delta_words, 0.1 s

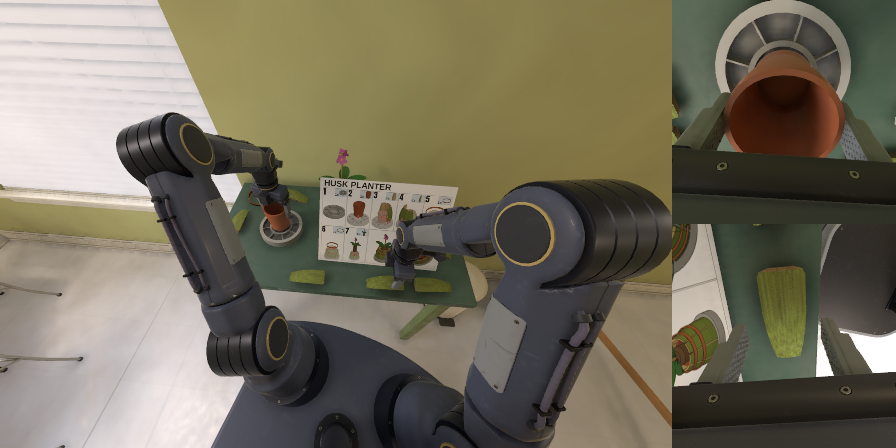R 183 651 297, -1 100 0, -6 0 -100, 63. L -215 615 529, 0 100 0, 94 0 -35, 87. Base. Camera 736, 0 80 61, 100 0 0

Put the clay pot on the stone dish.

R right 0 L down 6 tipaway 0 close 8
